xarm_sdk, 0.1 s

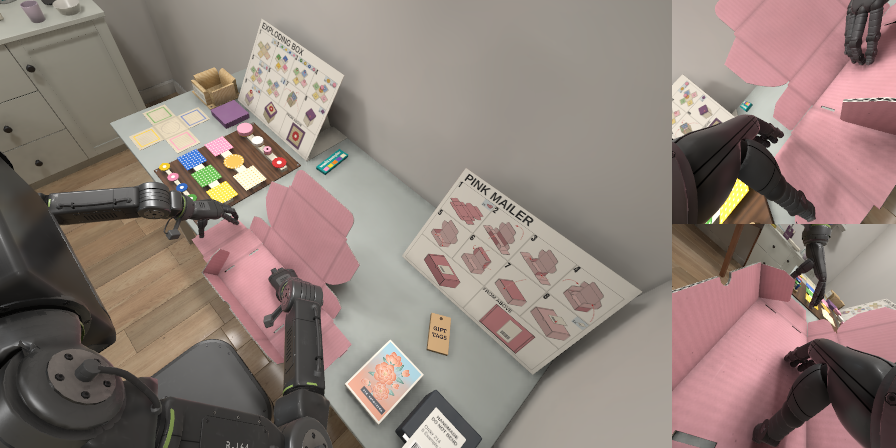R 384 -52 13, 1 3 -100, 18 98 3, 81, tips 14 -10 102, 18 89 104, 4 90 105, -11 90 102, -24 88 86. L 366 207 41, 8 -2 -100, -97 25 -8, 81, tips 13 10 103, 17 -89 104, 3 -89 105, -11 -90 102, -24 -88 86. Base. Camera 218 -381 858, 41 39 -82, 74 -67 5
right.set_servo_cartesian([384.4, -51.7, 12.7, 178.4, 0.4, 169.6])
right.set_gripper_position(850)
right.move_thumb(13.6, -9.6, 102.1)
right.move_index(17.7, 89.3, 104.2)
right.move_middle(3.5, 89.6, 104.8)
right.move_ring(-10.5, 90.0, 102.1)
right.move_little(-23.7, 88.0, 85.7)
left.set_servo_cartesian([366.3, 207.5, 40.6, -175.4, 0.0, -104.2])
left.set_gripper_position(850)
left.move_thumb(12.5, 10.4, 103.2)
left.move_index(17.4, -88.9, 104.3)
left.move_middle(3.4, -89.4, 105.0)
left.move_ring(-10.5, -90.2, 102.1)
left.move_little(-23.7, -87.6, 85.9)
base.move(0.0, 0.0, 0.0)

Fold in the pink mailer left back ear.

right.set_servo_cartesian([381.6, -53.1, 2.8, 178.9, -0.1, 169.8])
right.set_gripper_position(754)
right.move_thumb(14.7, -7.1, 102.5)
right.move_index(17.8, 89.0, 104.3)
right.move_middle(4.5, 82.6, 107.9)
right.move_ring(-10.6, 89.9, 102.2)
right.move_little(-23.7, 87.8, 85.8)
left.set_servo_cartesian([428.4, 216.6, 41.1, -175.3, 0.2, -104.1])
left.move_thumb(12.3, 10.2, 103.2)
left.move_index(17.3, -88.8, 104.4)
left.move_middle(3.1, -89.7, 104.8)
left.move_ring(-10.4, -90.5, 101.7)
left.move_little(-23.4, -87.5, 86.2)
base.move(0.2, 0.1, 0.0)
